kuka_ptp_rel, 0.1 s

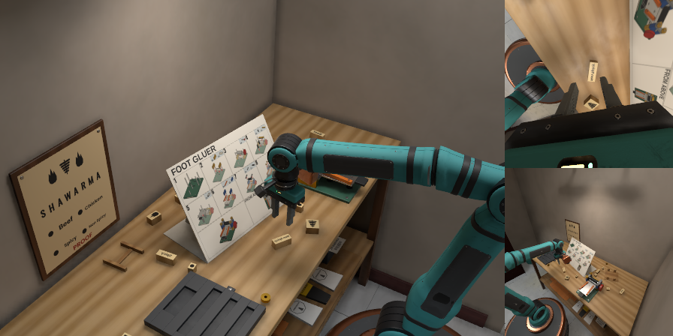R joints -8 -19 119 -1 81 109, 451 54 126, 0 -1 -100, 98 -18 0, 41. Base. Camera -43 1081 1110, 41 -70 -58, -86 -51 2

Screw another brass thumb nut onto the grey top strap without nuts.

PTP_REL {A1 -4.01, A2 -0.04, A3 0.48, A4 -0.02, A5 -0.51, A6 -1.12}
